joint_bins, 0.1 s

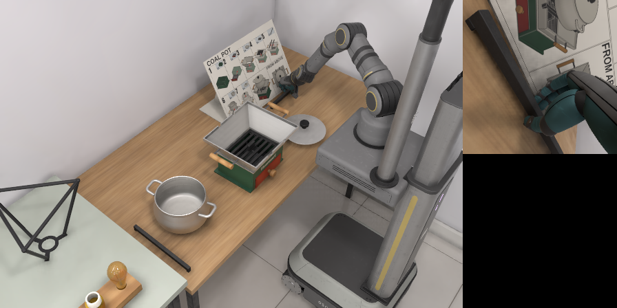R joints 31 66 12 89 23 -19 -64, 561 -205 18, 2 -38 -93, 100 3 1, 20, tips 13 23 104, 18 56 105, 4 56 105. Torso joints 576. Base. Camera -375 1247 1396, 46 -52 -72, -76 -66 0

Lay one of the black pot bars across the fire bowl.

128 128 128 128 128 128 128 65 128 128 128 128 128 128 128 128 128 128 128 128 128
